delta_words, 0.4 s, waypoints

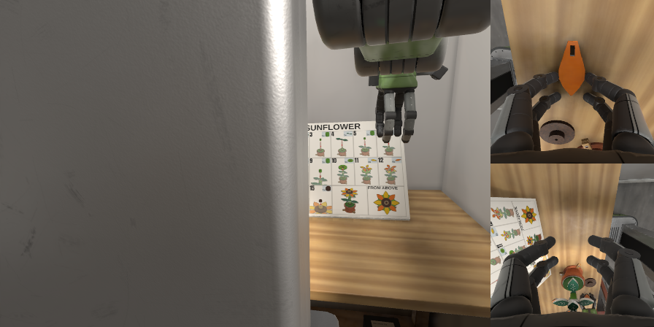R 314 124 634, 0 100 0, -24 0 -97, 49, tips 18 -33 147, 18 32 147, -18 32 146, -18 -32 147. L -243 387 673, 0 100 0, 12 0 99, 38, tips 19 26 147, 18 -28 147, -18 -26 146, -18 27 146. Base. Camera 402, -2 26 97, 100 7 0

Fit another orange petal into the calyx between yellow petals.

R right 0t500500500i500501500m500500500r500500500 L up 9 near 1 tipaway 0 close 17t500493498i500513497m500511497r500488497 B500500500
